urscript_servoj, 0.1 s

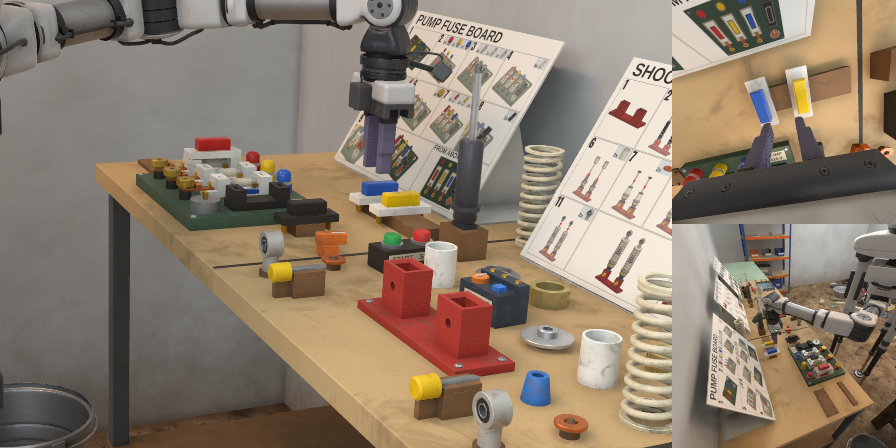R joints -2 96 86 85 84 95 132, 671 -376 856, 0 1 -100, -59 -80 0, 31. Torso joints 527. Base. Camera -728 -1085 1208, 84 46 -28, 50 -87 6
servoj([-0.0302, 1.6732, 1.4987, 1.4875, 1.4710, 1.6576, 2.3122])
rq_move(182)
set_torso([0.527])
set_base([0.000, 0.000, 0.0000])

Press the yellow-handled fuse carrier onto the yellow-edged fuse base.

servoj([0.0570, 1.6646, 1.5169, 1.3942, 1.4890, 1.6411, 2.3214])
